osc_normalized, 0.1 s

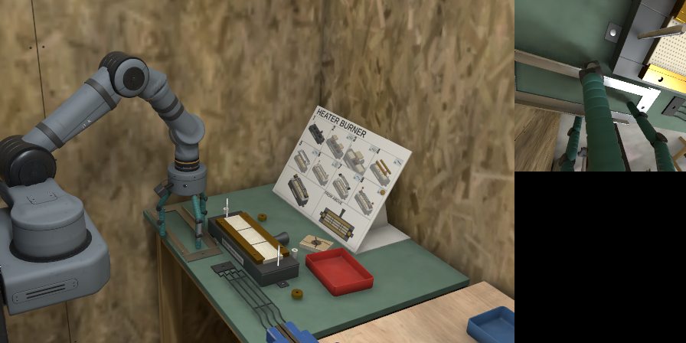R 446 235 8, -1 0 -100, 87 -49 -1, 117. Base. Camera -110 -1090 826, 46 79 -40, 87 -49 3

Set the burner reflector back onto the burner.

[0.000, 0.000, 0.000, 0.004, -0.010, 0.001, -0.74, 0.000, 0.000, 0.000]
